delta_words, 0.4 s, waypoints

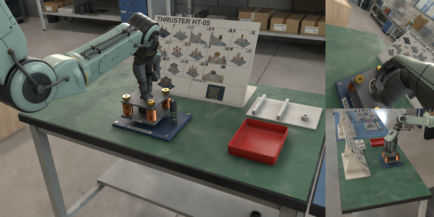R -79 452 966, 1 100 0, 2 0 100, 33, tips 20 30 148, 31 82 150, 8 82 150, -13 48 80. Base. Camera 565, -2 47 88, 100 5 0

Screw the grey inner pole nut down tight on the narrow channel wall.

R right 1 down 1 away 1 ccw 33 open 1t500500500i500501500m500500500r500500499 B500500500
